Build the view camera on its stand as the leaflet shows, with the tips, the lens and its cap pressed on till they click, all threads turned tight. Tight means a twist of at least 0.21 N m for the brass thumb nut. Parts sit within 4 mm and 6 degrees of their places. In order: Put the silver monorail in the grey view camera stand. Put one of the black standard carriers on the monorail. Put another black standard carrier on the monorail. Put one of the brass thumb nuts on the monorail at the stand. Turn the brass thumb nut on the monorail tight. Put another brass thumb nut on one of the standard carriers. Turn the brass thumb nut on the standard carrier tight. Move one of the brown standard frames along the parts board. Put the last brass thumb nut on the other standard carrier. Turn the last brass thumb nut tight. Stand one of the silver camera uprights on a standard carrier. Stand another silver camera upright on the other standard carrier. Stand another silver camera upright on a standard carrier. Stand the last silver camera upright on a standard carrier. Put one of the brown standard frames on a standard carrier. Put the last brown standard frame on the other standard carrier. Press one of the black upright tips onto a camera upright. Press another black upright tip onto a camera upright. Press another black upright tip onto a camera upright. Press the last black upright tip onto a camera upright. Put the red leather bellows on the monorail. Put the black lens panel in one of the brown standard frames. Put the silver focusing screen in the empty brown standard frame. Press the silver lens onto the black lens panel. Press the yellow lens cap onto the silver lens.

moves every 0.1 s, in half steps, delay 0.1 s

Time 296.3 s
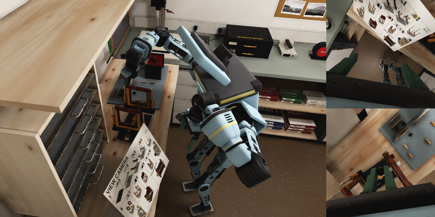C542 R450714534473595517554500584018e496669592 L530705427474596494478500598110e587682373

R455498403501470504500
R455498403500468506500
R456502406501468504500
R463514420501476504500
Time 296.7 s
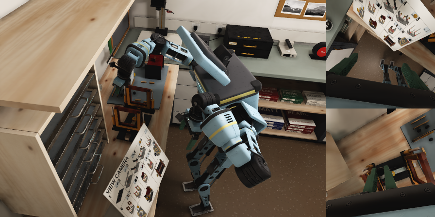C542 R440713513468594510533501594018e493672572 L530705427474596494478500598110e587682373

R472526441501484504500
R483540471
R494544492
R499530502
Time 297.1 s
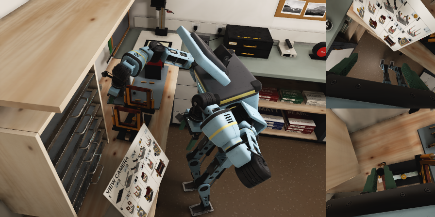C542 R435720502465593508523500597018e492677565 L530705427474596494478500598110e587682373

hold
hold
hold
R500512500
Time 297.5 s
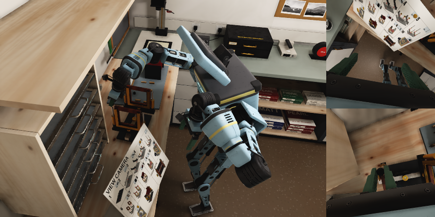C542 R435723503465593508523501597018e492678565 L530705427474596494478500598110e587682373

R499524502
R499528502
R499520502
R500512500
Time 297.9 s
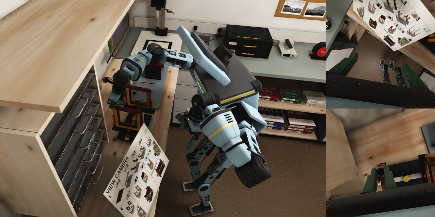C542 R435727503465593508524501597018e491680566 L530705427474596494478500598110e587682373

hold
hold
hold
R500514500
R502526499
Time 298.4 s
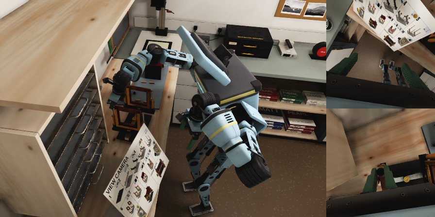C542 R435728503465593508524501597018e491680566 L530705427474596494478500598110e587682373

R502532501e497508503
R500536500
R499536502
R498524499
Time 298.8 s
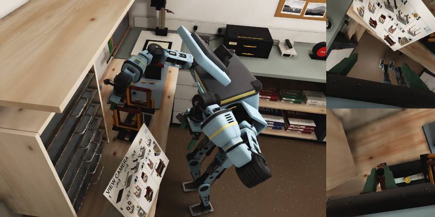C542 R435730503463593507524502597018e490681567 L531705427474596494478500598110e586682373

R499516502
R500506500
R500504500
hold
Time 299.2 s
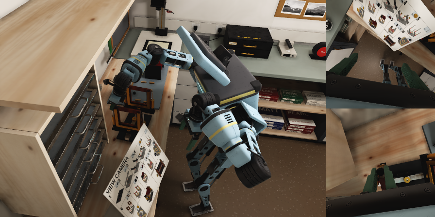C542 R435730503464593508523501597018e490681566 L530705427474596494478500598110e586682373

hold
hold
R500504500501500498518
hold
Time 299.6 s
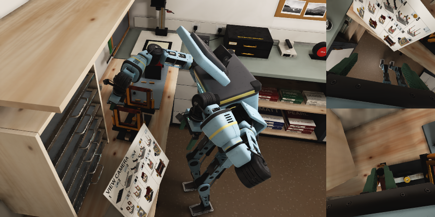C542 R435730503464593508523501597018e490681566 L530705427474596494478500598110e586682373

hold
hold
R500496500
R500482500
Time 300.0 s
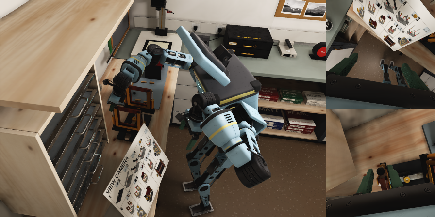C542 R435730503465593508523500597036e490681566 L530705427474596494478500598110e586682373

R499462502500498500500
R500446506502494499500
R500442516505486497500
R500460539509464490500e504478532
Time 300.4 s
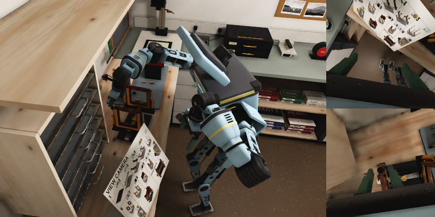C542 R435719504466594507518499598036e492677567 L530705427474596494478500598110e586682373

R497482565516446486500
R496496578517436484500
R499498574517434484500
R501500577515432483500
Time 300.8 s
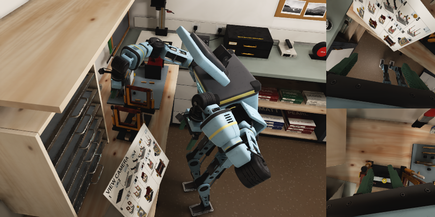C542 R435717520474596505472488595036e492676580 L530705427474596494478500598110e586682373

R500502579515432483500
R499504584512432485500e508508564
R498506586510432486500e510510565
R499506591508432486500e514512566
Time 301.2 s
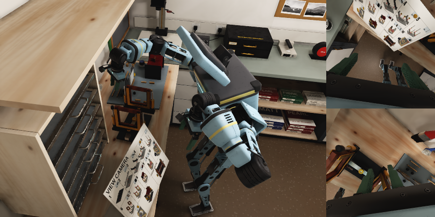C542 R435717535481598502432486572036e492678591 L530705427474596494478500598110e586682373

R500512595508432486500e511518561
R497508597505430487500e515516560
R499512597505430487500e518516556
R499514597503430488500
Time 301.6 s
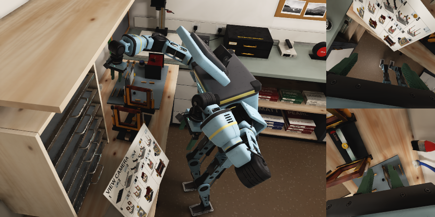C542 R435719559492600499403493521036e496682608 L530705427474596494478500598110e586682373

R498516595501430490500
R498520595499430489500
R499520591499430489500
R498522586497430489500
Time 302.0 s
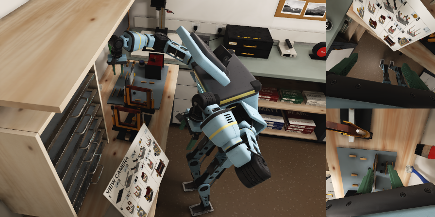C542 R435723577500600496403499476036e499686615 L530705427474596494478500598110e586682373

R499528584494430490500e512514524
R500532581492430492500
R500536579492430492500
R501550577492434492500
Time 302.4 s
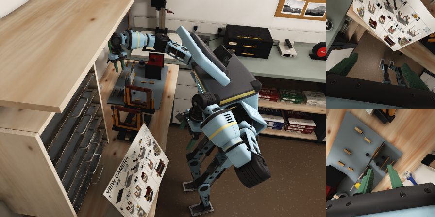C542 R435729595509599493428502430036e501690621 L530705427474596494478500598110e586682373

R499564574491440494500
R498584555493458496500
R498598531496478499500
R500606515498490499500e502538509
